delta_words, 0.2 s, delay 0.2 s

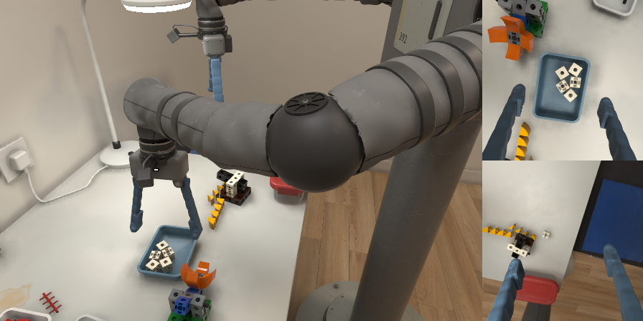R -72 329 820, 0 100 0, -16 0 99, 124. L -162 473 489, -2 99 -17, -98 1 18, 114. Camera 553, -1 54 84, 100 2 0

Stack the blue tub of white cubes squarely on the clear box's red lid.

R right 0 L right 1 down 17 near 7 tipaway 0
